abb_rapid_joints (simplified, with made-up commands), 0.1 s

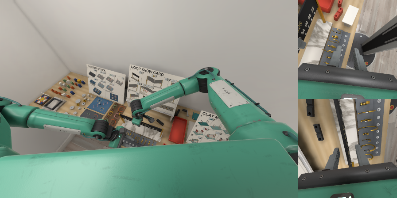R joints 75 10 -113 105 -112 70 -144, 404 40 166, 0 -1 -100, -91 41 0, 40. L joints 73 51 -126 133 -121 28 -21, 263 96 202, -18 -60 -78, -95 30 -1, 30. Torso joints 909. Base. Camera 129 -3 840, 58 -4 -82, -6 -100 0
T_ROB_R: MoveAbsJ [74.9,10.1,-113.0,104.8,-112.4,70.5,-143.9], v10, fine, tool0;
T_ROB_R: g_MoveTo 39.9;
T_ROB_L: MoveAbsJ [73.5,50.8,-126.4,133.4,-121.3,27.6,-21.1], v10, fine, tool0;
T_ROB_L: g_MoveTo 29.9;
Set_torso [909.4];
Set_base [0.0,0.0,0.0];

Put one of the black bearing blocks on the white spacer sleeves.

T_ROB_R: MoveAbsJ [77.3,10.6,-111.3,107.6,-110.1,72.3,-143.2], v150, fine, tool0;
T_ROB_L: MoveAbsJ [73.5,50.8,-126.4,133.5,-121.4,27.7,-21.0], v10, fine, tool0;
